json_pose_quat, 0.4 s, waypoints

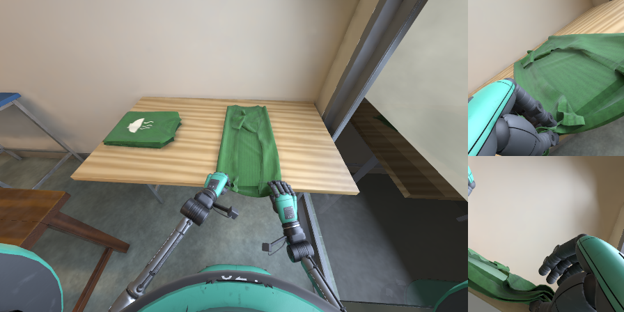R 421 -125 828, 88 25 -39, 38 9 92, 29, tips 15 23 124, 20 69 126, 4 65 126, -12 68 121, -27 70 109. L 430 51 819, 37 -20 -91, -90 17 -40, 0, tips 15 -36 125, 21 -52 126, 4 -52 126, -12 -48 122, -28 -49 109. Base. Head 3 46. Camera 102 4 1379, 66 4 -75, 5 -100 0
{"right": {"position": [0.421, -0.125, 0.828], "rotation": [0.329, 0.509, 0.662, 0.441], "gripper": 0.029, "thumb": [0.015, 0.023, 0.124], "index": [0.020, 0.069, 0.126], "middle": [0.004, 0.065, 0.126], "ring": [-0.012, 0.068, 0.121], "little": [-0.027, 0.070, 0.109]}, "left": {"position": [0.430, 0.051, 0.819], "rotation": [0.084, -0.615, 0.759, -0.197], "gripper": 0.000, "thumb": [0.015, -0.036, 0.125], "index": [0.021, -0.052, 0.126], "middle": [0.004, -0.052, 0.126], "ring": [-0.012, -0.048, 0.122], "little": [-0.028, -0.049, 0.109]}, "base": [0.000, 0.000, 0.000], "head": [0.051, 0.798]}

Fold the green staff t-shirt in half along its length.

{"right": {"position": [0.420, -0.125, 0.823], "rotation": [0.329, 0.509, 0.664, 0.438], "gripper": 0.015, "thumb": [0.015, 0.029, 0.124], "index": [0.021, 0.060, 0.126], "middle": [0.004, 0.055, 0.126], "ring": [-0.012, 0.060, 0.122], "little": [-0.027, 0.062, 0.109]}, "left": {"thumb": [0.022, -0.081, 0.099], "index": [0.018, -0.025, 0.112], "middle": [0.005, -0.039, 0.119], "ring": [-0.012, -0.047, 0.121], "little": [-0.027, -0.050, 0.109]}}
